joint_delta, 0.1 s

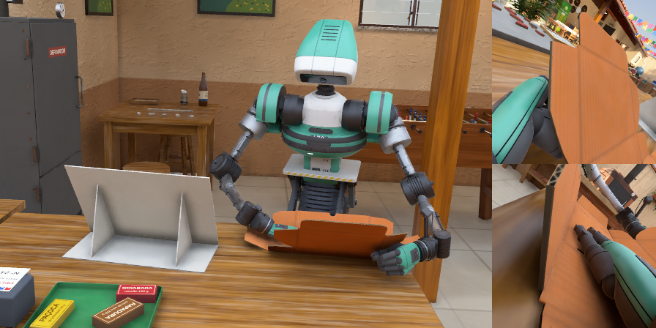R joints 42 26 -50 77 101 -66 -84, 449 6 725, -6 38 -92, -18 90 39, 32, tips 55 105 73, 27 147 92, 4 158 97, -18 147 93, -40 124 83. L joints 39 29 -11 53 115 -60 -19, 633 238 841, 4 -96 -27, -99 0 -13, 0, tips 17 -40 105, 19 -51 107, 6 -43 68, -10 -41 61, -22 -40 55. Torso joints 220. Base. Camera 2045 276 1461, -93 -27 -26, -29 96 4

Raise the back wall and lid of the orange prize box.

R509500479502464509526496t499498503i501495504m500496503r501495507l500498501 L511495502497496465425500t500499499i500502499m500500500r500500500l500500500 B500500500
